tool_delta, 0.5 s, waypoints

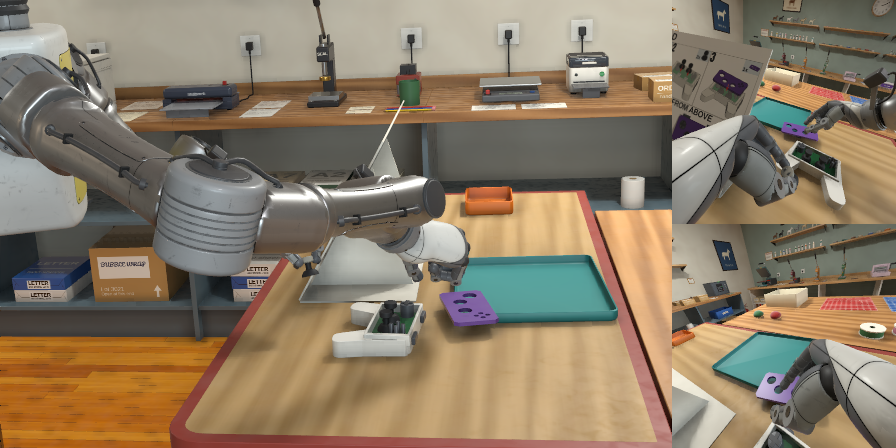R 116 468 1403, -7 75 66, 100 2 8, 14, tips 15 30 134, 16 72 136, 7 47 80, -11 43 71. L -71 442 1435, 36 72 -59, -86 0 -52, 6, tips 16 -35 134, 17 -64 135, 7 -49 68, -12 -46 60. Base. Camera 553, -2 26 96, 100 6 0

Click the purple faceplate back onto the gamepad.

R494555527496477505501t500500501i500500500m500500500r500500500 L500500500500500500494t504487496i502512496m500500500r500500500 B500500500
